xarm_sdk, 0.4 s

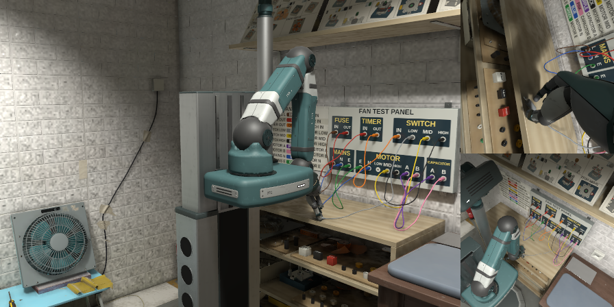R 5 399 15, 29 19 -94, -55 83 0, 13, tips 15 27 124, 15 66 125, 6 43 74. Base. Camera 922 -828 457, -75 65 -14, 65 76 -1
arm.set_servo_cartesian([4.9, 398.8, 14.9, -180.0, 20.5, -146.5])
arm.set_gripper_position(112)
arm.move_thumb(15.1, 27.0, 124.0)
arm.move_index(15.0, 65.9, 125.2)
arm.move_middle(6.0, 43.4, 74.4)
base.move(0.0, 0.0, 0.0)

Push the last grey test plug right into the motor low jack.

arm.set_servo_cartesian([4.5, 396.6, 14.1, -179.9, 20.5, -146.6])
arm.set_gripper_position(55)
arm.move_thumb(14.8, 31.2, 123.9)
arm.move_index(14.8, 61.2, 125.2)
arm.move_middle(6.0, 43.2, 74.7)
base.move(0.1, 0.0, 0.0)
